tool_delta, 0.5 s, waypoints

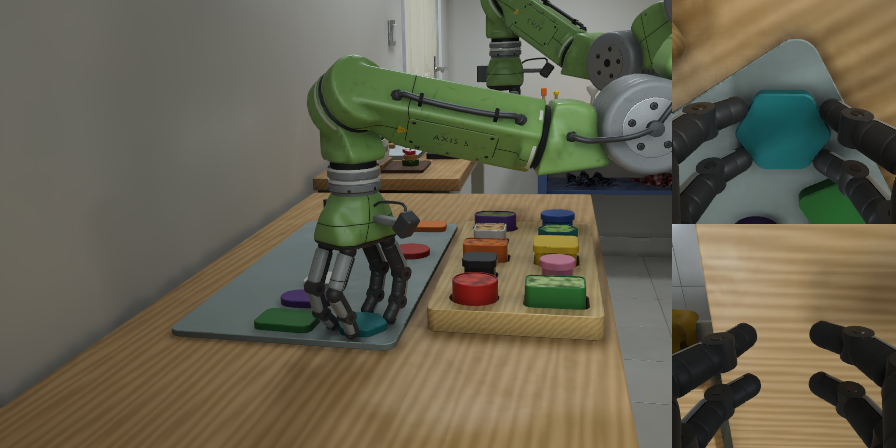R 320 204 1473, 0 100 0, -27 0 -96, 31, tips 18 -24 147, 18 24 146, -18 24 146, -18 -24 146. L 12 318 831, 0 100 0, -76 0 -65, 43, tips 18 29 147, 18 -30 147, -18 -29 147, -18 28 147. Base. Camera 342, -1 24 97, 100 5 0

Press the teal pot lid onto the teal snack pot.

R499501500500500500501t500500500i500500500m500500500r500500500 L501481477500500500485t500495498i500505498m500505499r500498498 B500500500
